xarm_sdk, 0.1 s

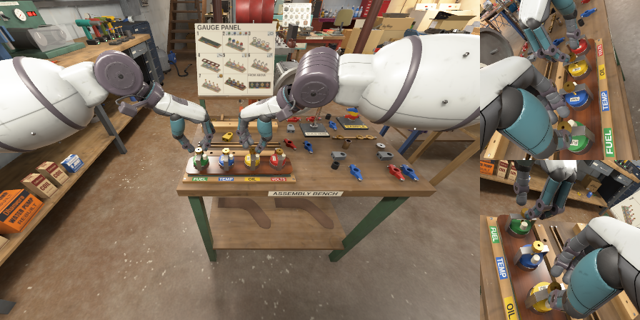R 685 -40 119, 4 3 -100, 68 74 5, 19, tips 21 38 153, 33 78 154, 9 78 154. L 685 133 116, 2 -3 -100, -41 91 -4, 18, tips 22 -38 153, 33 -77 155, 9 -77 154. Base. Head 0 43. Camera 261 0 450, 73 0 -68, 0 -100 0
right.set_servo_cartesian([685.4, -40.1, 118.9, 177.4, 0.4, 137.5])
right.set_gripper_position(138)
right.move_thumb(21.2, 38.0, 153.1)
right.move_index(33.3, 78.0, 154.4)
right.move_middle(8.6, 77.7, 154.2)
left.set_servo_cartesian([685.4, 132.6, 116.3, -177.9, 0.3, -155.9])
left.set_gripper_position(131)
left.move_thumb(21.5, -38.5, 152.8)
left.move_index(33.1, -77.0, 154.6)
left.move_middle(9.1, -77.4, 154.1)
base.move(0.0, 0.0, 0.0)
head.move(0.1, 43.0)

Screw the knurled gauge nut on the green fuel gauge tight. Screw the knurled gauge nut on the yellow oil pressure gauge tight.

right.set_servo_cartesian([687.2, -41.8, 117.9, 177.0, 0.1, 154.0])
right.move_thumb(21.4, 38.1, 153.1)
right.move_index(33.3, 78.1, 154.4)
right.move_middle(8.6, 77.3, 154.2)
left.set_servo_cartesian([685.7, 131.6, 116.3, -177.2, 0.4, -139.3])
left.set_gripper_position(136)
left.move_thumb(21.3, -38.3, 152.8)
left.move_index(34.1, -78.1, 154.5)
left.move_middle(9.1, -77.5, 154.1)
base.move(0.1, -0.1, 0.0)
